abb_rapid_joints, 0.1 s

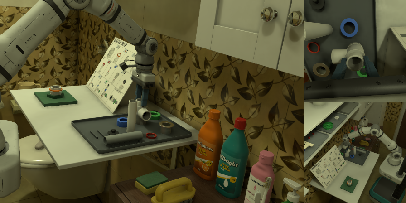R joints -22 41 83 0 57 -165, 632 236 94, -1 0 -100, -13 99 0, 40. Torso joints 549. Base. Camera 159 -966 525, 38 87 -31, 93 -37 9
MoveAbsJ [-22.3,40.9,82.8,0.3,56.6,-165.2], vmax, fine, tool0;
g_MoveTo 40.2;
Set_torso [549.3];
Set_base [0.0,0.0,0.0];

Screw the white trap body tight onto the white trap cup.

MoveAbsJ [-22.3,40.4,82.5,0.3,57.3,-165.2], vmax, fine, tool0;
g_MoveTo 29.3;
Set_base [0.1,0.0,0.0];
